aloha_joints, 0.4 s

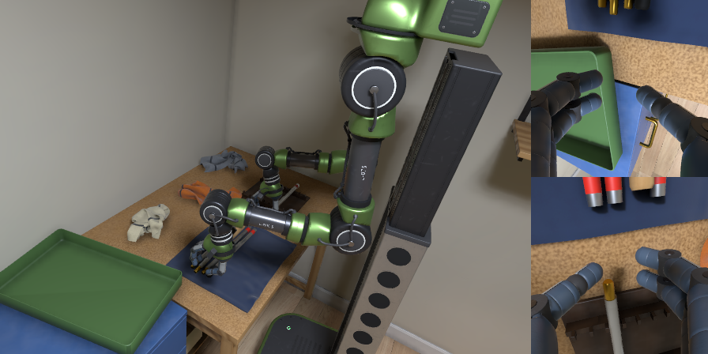R joints -15 -9 93 11 -109 24, 371 -134 79, 22 -2 -97, 96 -14 22, 29, tips 0 -24 145, 12 22 146, -12 23 147. L joints 14 -14 109 -6 -108 -23, 394 288 143, 42 -6 -91, -90 13 -43, 30, tips 0 24 146, 12 -23 146, -12 -23 146. Torso joints 816. Base. Camera 36 956 939, 25 -81 -52, -92 -37 13
[0.247, -0.241, 1.896, -0.100, -1.893, -0.408, 0.24, 0.000, 0.024, 0.146, 0.012, -0.023, 0.146, -0.012, -0.023, 0.146, -0.255, -0.150, 1.631, 0.200, -1.910, 0.420, 0.23, 0.000, -0.024, 0.145, 0.012, 0.022, 0.146, -0.012, 0.023, 0.147, 0.816, 0.000, 0.000, 0.000]

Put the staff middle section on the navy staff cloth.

[0.247, -0.241, 1.896, -0.101, -1.893, -0.407, 0.24, 0.000, 0.024, 0.146, 0.012, -0.024, 0.146, -0.012, -0.024, 0.147, 0.042, -0.175, 1.644, 0.064, -1.998, 0.117, 0.23, 0.000, -0.024, 0.145, 0.012, 0.023, 0.146, -0.012, 0.023, 0.147, 0.816, 0.000, 0.000, 0.000]
